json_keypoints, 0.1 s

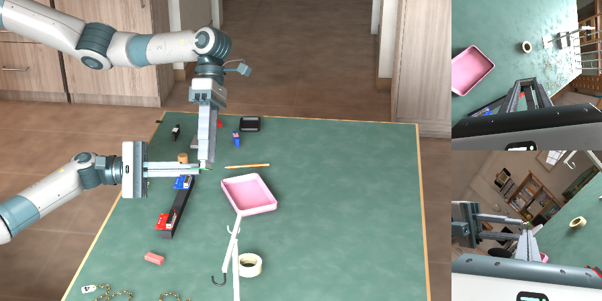R 727 -59 153, 99 -9 8, 1 -57 -82, 1. L 753 -46 180, -4 -60 -80, -19 -78 60, 36. Camera 930 -1487 1042, -8 86 -51, 100 7 -4
{"right": {"points": [607.8, -47.9, 143.8, 726.8, -52.9, 161.6, 727.0, -64.8, 144.6]}, "left": {"points": [757.1, 26.3, 275.3, 747.7, -68.0, 196.5, 758.0, -24.5, 163.1]}}

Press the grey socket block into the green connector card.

{"right": {"points": [607.7, -43.6, 148.5, 725.9, -45.7, 171.1, 727.2, -57.2, 154.7]}, "left": {"points": [754.2, 13.6, 271.9, 746.2, -75.6, 187.2, 756.7, -30.0, 156.7]}}
